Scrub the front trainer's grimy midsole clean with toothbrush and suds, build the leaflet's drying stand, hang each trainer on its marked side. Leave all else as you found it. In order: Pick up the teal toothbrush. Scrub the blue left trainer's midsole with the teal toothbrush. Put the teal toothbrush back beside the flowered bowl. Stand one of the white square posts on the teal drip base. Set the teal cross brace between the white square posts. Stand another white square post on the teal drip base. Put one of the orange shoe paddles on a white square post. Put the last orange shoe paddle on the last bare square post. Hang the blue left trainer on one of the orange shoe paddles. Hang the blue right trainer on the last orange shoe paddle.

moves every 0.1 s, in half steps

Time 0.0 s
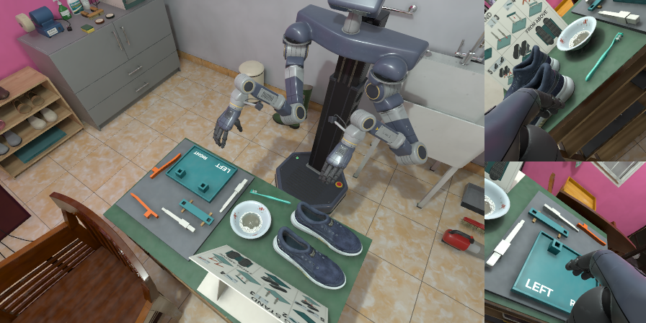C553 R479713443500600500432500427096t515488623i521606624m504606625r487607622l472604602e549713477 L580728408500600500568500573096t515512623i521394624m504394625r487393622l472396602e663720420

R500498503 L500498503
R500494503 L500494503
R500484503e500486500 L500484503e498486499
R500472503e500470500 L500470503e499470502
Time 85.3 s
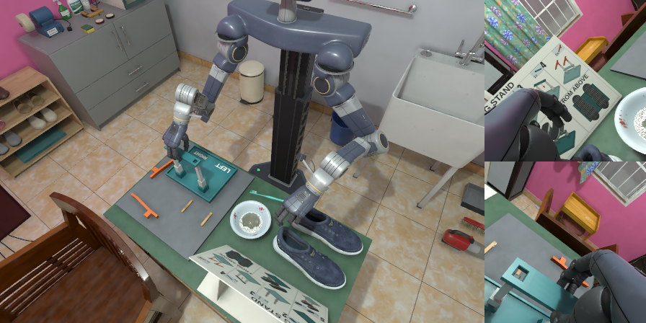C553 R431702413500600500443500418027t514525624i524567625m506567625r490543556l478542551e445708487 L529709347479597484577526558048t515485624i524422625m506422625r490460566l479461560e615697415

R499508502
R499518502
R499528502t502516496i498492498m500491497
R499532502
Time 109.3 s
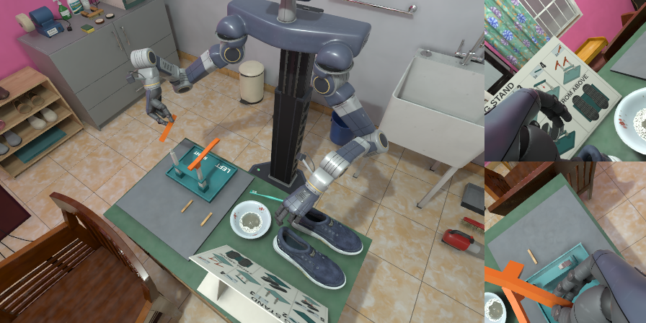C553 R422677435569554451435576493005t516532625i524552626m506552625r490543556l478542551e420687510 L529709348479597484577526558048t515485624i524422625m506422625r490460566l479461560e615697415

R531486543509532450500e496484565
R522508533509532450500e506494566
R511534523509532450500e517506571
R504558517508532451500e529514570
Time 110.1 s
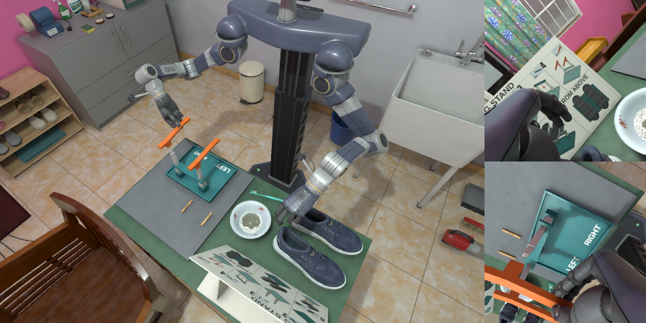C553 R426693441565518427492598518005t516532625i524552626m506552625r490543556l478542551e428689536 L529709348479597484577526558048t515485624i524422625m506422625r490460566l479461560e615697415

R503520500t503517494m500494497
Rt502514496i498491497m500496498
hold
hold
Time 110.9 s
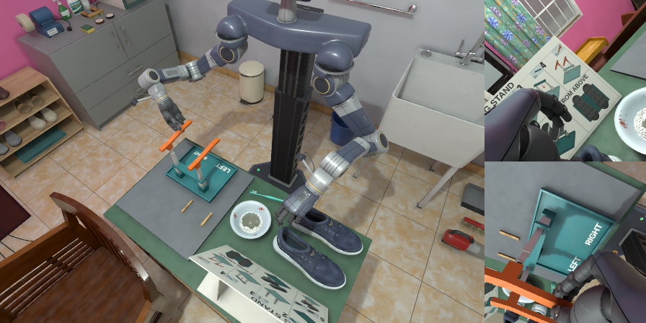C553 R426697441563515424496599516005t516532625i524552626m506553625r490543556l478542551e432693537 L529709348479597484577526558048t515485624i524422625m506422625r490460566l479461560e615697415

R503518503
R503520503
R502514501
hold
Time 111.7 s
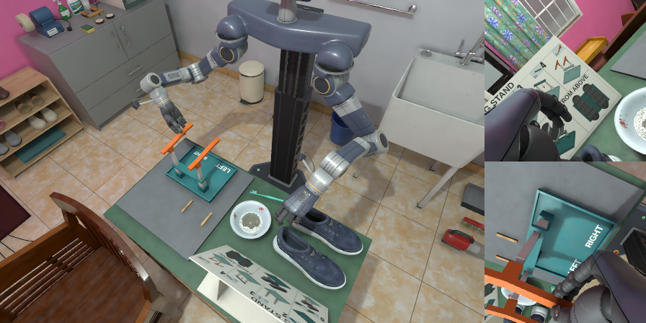C553 R427702441563514424497599516005t516532625i524552626m506553625r490543556l478542551e434696537 L529709348479597484577526558048t515485624i524422625m506422625r490460566l479461560e615697415

R503518503
R500516503
R500510503
hold
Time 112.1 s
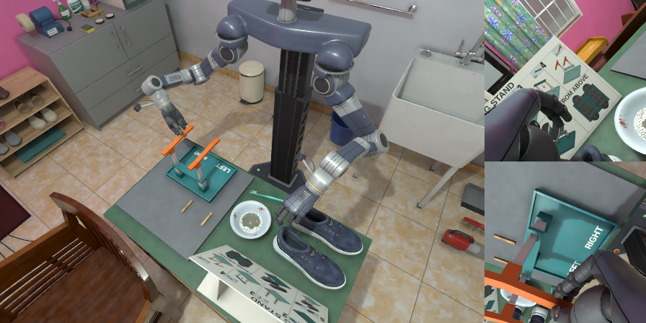C553 R427704441562514423498599516005t516531625i524551626m506552625r490543556l478542551e436697537 L529709348479597484577526558048t515485624i524422625m506422625r490460566l479461560e615697415

Rt503518494
Rt504520493i497491496m500496498
Rt503516495i498493497
Rt501505499i499498499m500499499
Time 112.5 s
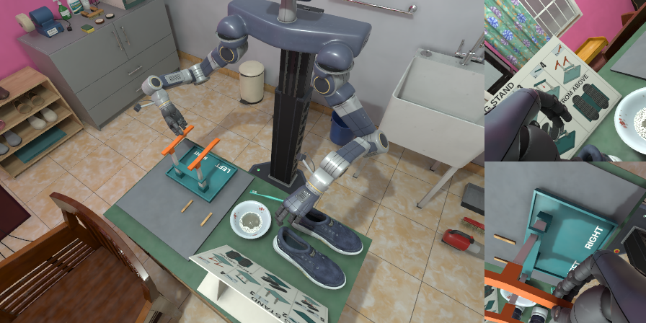C553 R427704441562513423498599516005t516531625i524551626m507552625r490543556l478542551e436697537 L529709348479597484577526558048t515485624i524422625m506422625r490460566l479461560e615697415

R499500502t500499500i500501500m500501500
R497500503t500498500i500502500m500502500
R499500504t500497500i500503500m500504500
Rt500497499i500505500m500505500
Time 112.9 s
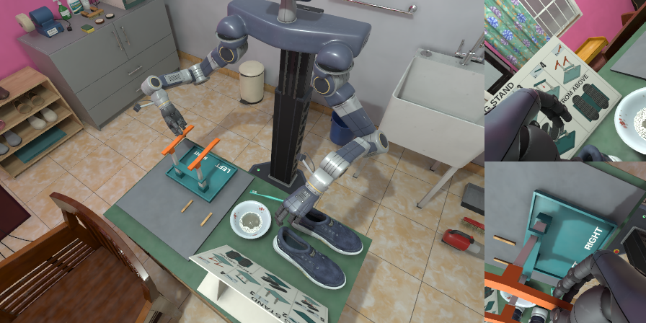C553 R426705442562514423498599516011t515528625i524553626m506555625r490543556l478542551e436697537 L529709347479597484577526558048t515485624i524422625m506422625r490460566l479461560e615697415

R499498507t500490499i500514500m500514500r500500503l500499504
R491494516t500485500i500522500m500519501r500499504l500499503
R482490524t500490500i500518500m500517501r500498507l501498506
R475484531t500497500i500511499r500499504l500499503
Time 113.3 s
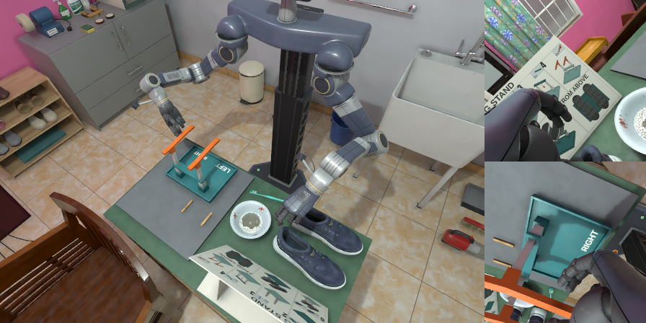C553 R423703445562514423498599516044t515515625i524574626m507574626r490541561l478540555e436697539 L529709347479597484577526558048t515485624i524422625m506422625r490460566l479461560e615697415

R473472537r500501504e490478518
R482446527r500500502l500500502e478468513
R494426510r500500502e469462505
R505438497
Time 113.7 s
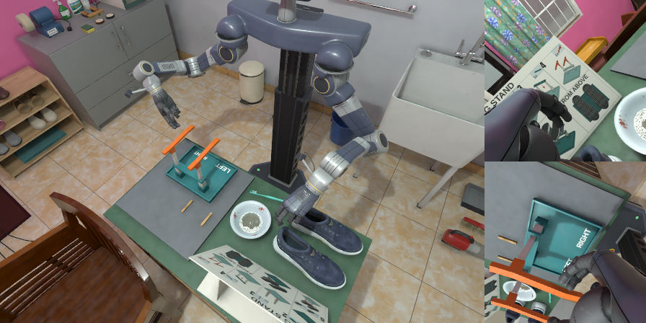C553 R420691450562514423498599517044t515517624i524576625m507576626r490541564l478540558e432690541 L529709348479597484577526558048t515485624i524422625m506422625r490460566l479461560e615697415

R511462491r500499501l501500502
R509482492r500499501
R504494498498500499500
Rr500500501
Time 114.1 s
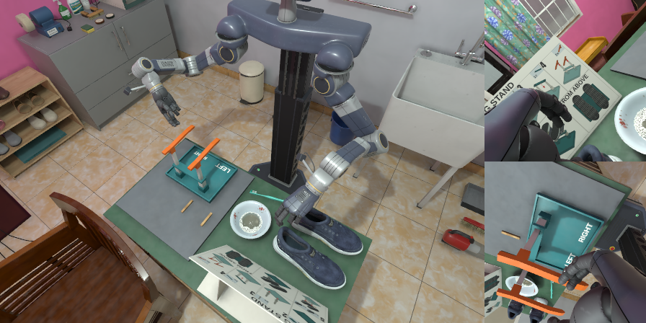C553 R421688448562514423499599516044t515517624i524576625m507576626r490540565l479540559e430688540 L529709347479597484577526558048t515485624i524422625m506422625r490460566l479461560e615697415

hold
B499500499
B491504495
B478510487
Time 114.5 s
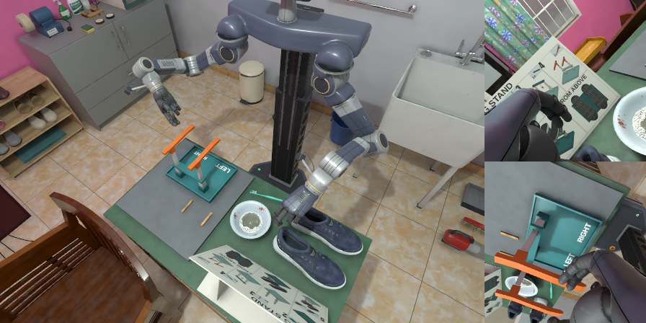C553 R422689450562513422499599517044t515517624i524576625m507576626r490540566l479540560e432688542 L528709348480597485578525557048t515485624i524422625m506422625r490460566l479461560e616697416

B465516479
B459520475
B460519476
B470514482
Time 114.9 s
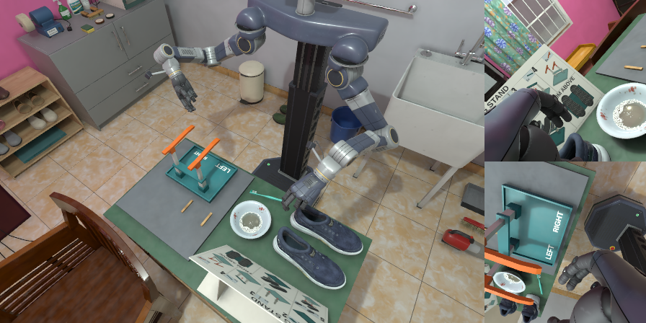C553 R438687471556513418500599516044t515517624i524576625m507576626r490540566l479540560e451688559 L537708361477596486581527552048t515485624i524422625m506422625r490460566l479461560e626697420

B485507490
hold
hold
hold
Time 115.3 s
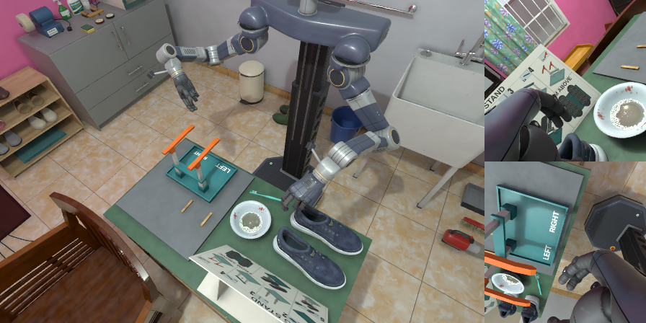C553 R437688470555513418501599517044t515517624i524576625m507576626r490540566l479540560e455688562 L534709360478597487582525551048t515485624i524422625m506422625r490460566l479461560e628697420

hold
hold
hold
hold
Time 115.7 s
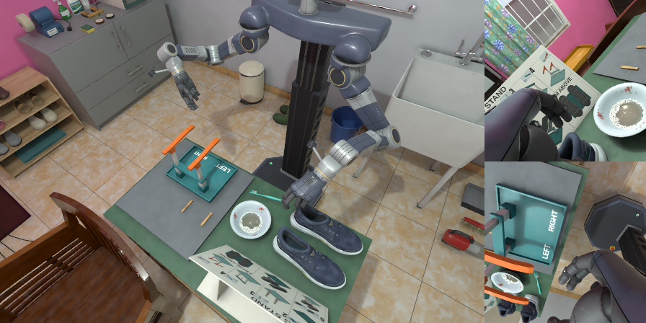C553 R438687472555513418500599516044t515517624i524576625m507576626r490540566l479540560e455688562 L536709362478597486582526551048t515485624i524422625m506422625r490460566l479461560e628697421

hold
hold
hold
Lt500501500i500498500m500499500
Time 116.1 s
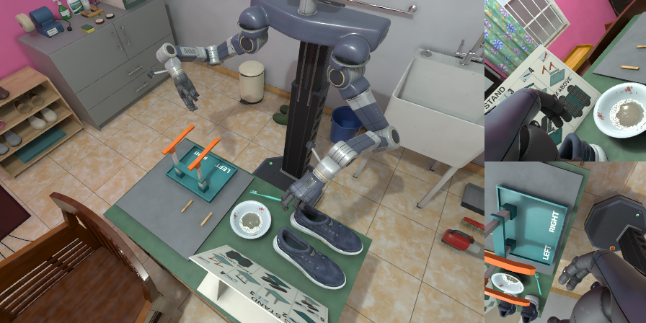C553 R437688471555513418500599516044t515517624i524576625m507576626r490540566l479540560e455688562 L535709361478597486582526551048t515485624i524422625m506422625r490460566l479461560e628697420

Lt500508501i499490501m500494501r500501506l500501502
Lt500518500i498484501m499484501r499498529l502504516
Lt501523499i498477499m498477501r495465553l498486541
Lt501520497i498485498m498478499r497442548l493452545
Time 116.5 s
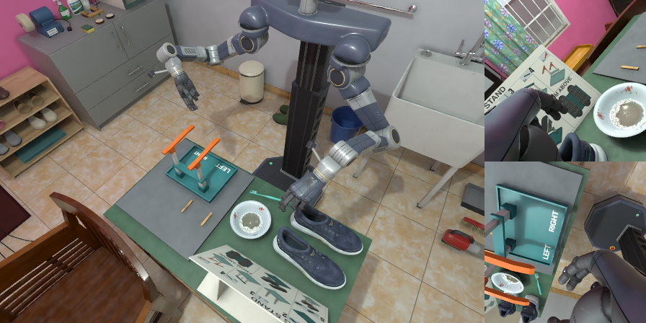C553 R438688471555513418500599516044t515517624i524576625m507576626r490540566l479540560e455688562 L535709361478597486582526551088t515505625i522400626m505403627r488446610l479459590e628697420

Lt500511498i499490498r499442525l490436526
Lr501462503l495454505
Li500497499r501483498l499477494
Lr500492499l501490495
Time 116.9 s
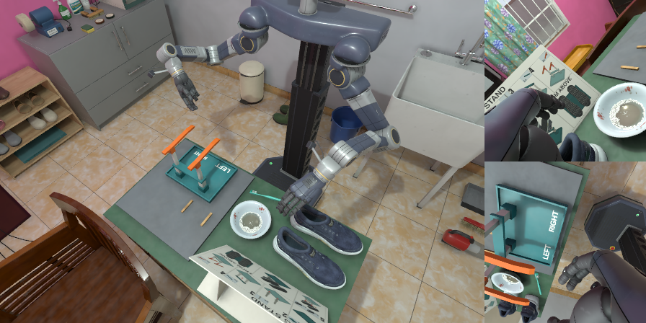C553 R438688471555513418500599516044t515517624i524576625m507576626r490540566l479540560e455688562 L535709361478597486582526551096t515512623i521395625m504393625r488395622l472400605e628697420

Rt500499500i500502501m500501500
Rt499493501i499510502m500506500r500499505l500499501
Rt499482501i498518502m499516501r499503529l501497516
Rt500476500i498525499m498522501r497530552l499511540
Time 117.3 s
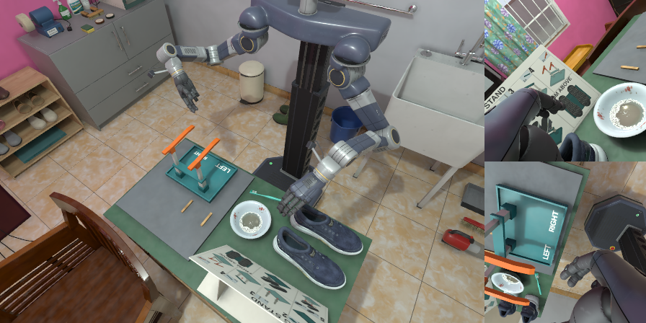C553 R438688471555513418500599516069t514505626i523591627m506587627r490539584l480536569e455688562 L535709361478597486582526551096t515512623i521397625m504393625r488393622l472395602e628697420

Rt500478498i498517498m498523500r496562548l493544546
Ri499511497m498516498r498563526l492565526
Rr501535504l492554503
Rr501514498l499526494
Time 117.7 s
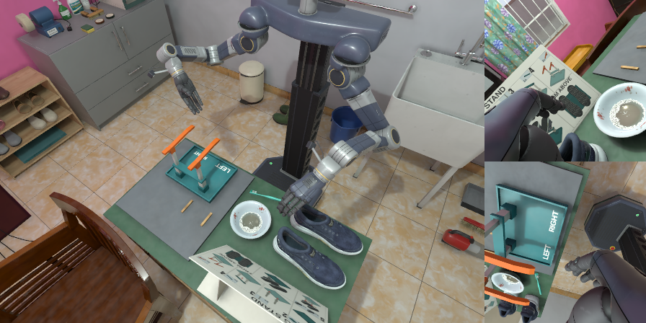C553 R438688471555513418500599516096t515488623i521604625m504606625r488602623l471600605e455688562 L535709361478597486582526551096t515512623i521397625m504393625r488393622l472395602e628697420

Rl500508496
Rl501503498
hold
Rr500501500l500501500
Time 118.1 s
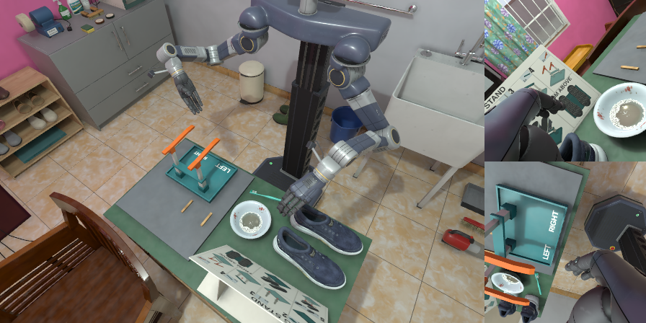C553 R438688471555513418500599516096t515488623i521604625m504607625r488606622l472604602e455688562 L535709361478597486582526551096t515512623i521397625m504393625r488393622l472395602e628697420

hold
hold
R504496498495498506500 L518506497509492502500t500498500i500499499m500502500r500502500l500501501
R508494494489496512500 L540512490519484506500
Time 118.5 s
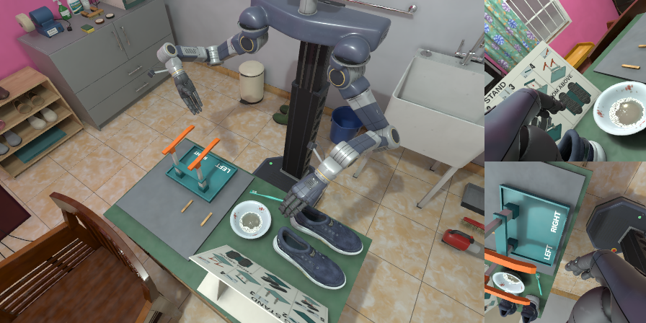C553 R438688471555513418497599514096t515488623i521604625m504607625r488607622l472604602e455689562 L538710361478597490580524555096t515511623i521399626m504394625r488394622l472396602e628697421

R514492491485494517500 L567516484527476508500
R518490489483494522500 L587520480535470509500
R521488482475492531500 L598524477540466512500e522500527
R525484477469488539500 L598526477539466513500e521496524
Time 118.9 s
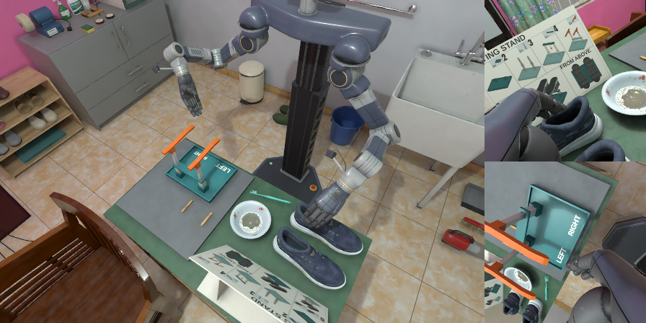C553 R442685467558511419477597497096t515488623i521604625m504607625r488607622l472604602e459693562 L556715356470595510563512577096t515510623i521400626m504395625r488395622l472397603e632699427

R527482476465486543500 L589532480535468509500
R527482473463486545500 L575538484529474507500
R527484473465488543500e537538488 L549542490517486505500
R525484474465488543500e542538486 L524540494
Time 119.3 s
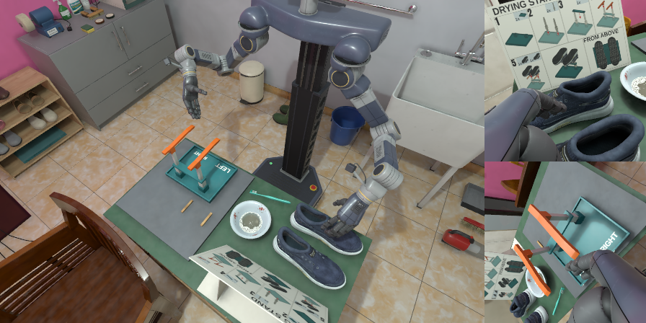C553 R448682461562511423447579469096t515488623i521604625m504607625r488607622l472604602e467701559 L570723353463590522550500587096t515510623i521400626m504395625r488395622l472397603e633700432

R527482476463486545500e543540479 L507524501
R527482476465486543500e544538474
R527482476463486542500e544536472
R527482476462486544500e545534470 L502498501
